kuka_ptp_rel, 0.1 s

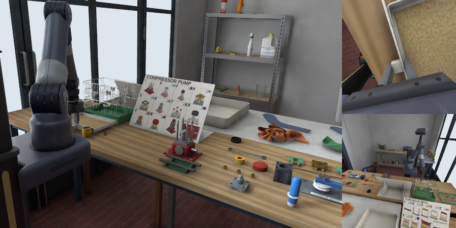R joints -39 42 108 0 30 -52, 346 230 848, 1 0 -100, 100 2 1, 32. Torso joints 531. Base. Camera -556 -877 1362, 82 49 -30, 52 -85 4

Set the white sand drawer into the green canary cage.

PTP_REL {A1 0.13, A2 0.09, A3 -0.22, A4 0.01, A5 0.13, A6 -0.14}
GRIP(0.4)
